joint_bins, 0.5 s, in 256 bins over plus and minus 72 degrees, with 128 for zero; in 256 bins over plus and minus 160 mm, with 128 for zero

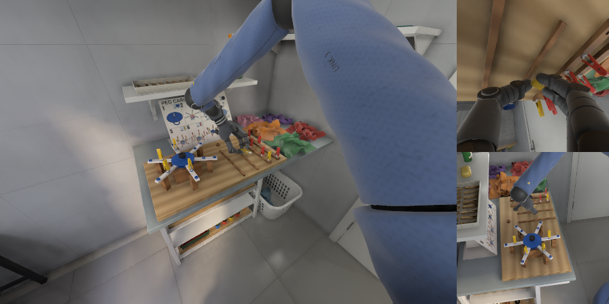R joints 127 2 -146 92 -77 37 -160, 781 -199 63, -15 -53 -84, 71 -65 28, 12, tips 0 -12 174, 15 15 175, -15 30 178. Torso joints 484. Base. Head -10 35. Camera 143 -18 516, 80 -14 -58, -17 -99 0

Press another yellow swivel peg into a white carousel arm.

129 128 128 128 127 129 127 0 128 128 128 128 128 128 128 128 128 128 128 128 128 128 128
